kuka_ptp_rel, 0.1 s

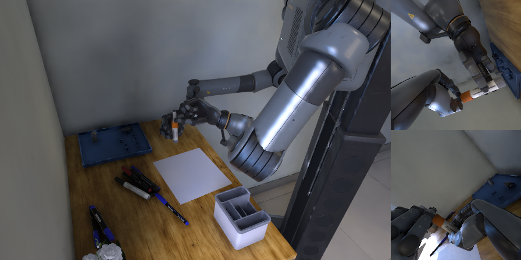R joints -6 12 -14 92 97 -55 -5, 436 6 92, -27 96 -10, 96 27 -5, 12, tips 17 31 123, 25 59 125, 6 60 124, -14 43 56. L joints 28 27 -96 90 -75 -95 46, 426 18 166, 84 54 0, -50 78 -36, 1, tips 16 -34 125, 25 -59 126, 6 -44 67, -13 -42 59. Torso joints 724. Base. Camera 306 766 625, 6 -83 -56, -99 -11 5

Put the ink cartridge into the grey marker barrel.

R: GRIP(0.0)
L: GRIP(3.3)
